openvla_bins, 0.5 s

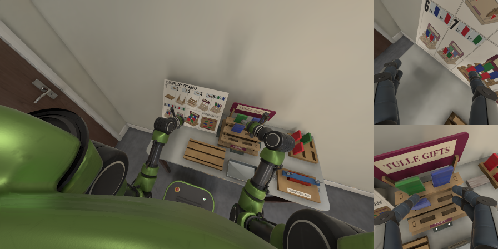R 366 5 690, 37 -12 92, 85 45 -28, 64, tips 0 -41 145, 12 40 147, -12 40 147. L -78 -22 828, -17 -4 98, 95 -26 16, 126, tips 0 75 145, 12 -74 147, -12 -74 147. Base. Camera 808, 0 -52 -86

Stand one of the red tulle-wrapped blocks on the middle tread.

195 125 95 131 168 185 129 128 128 128 128 128 128 128 128 128 128 128 128 128 128 128 255 128 128 128 128 128 128 128 128 128 128 128 128
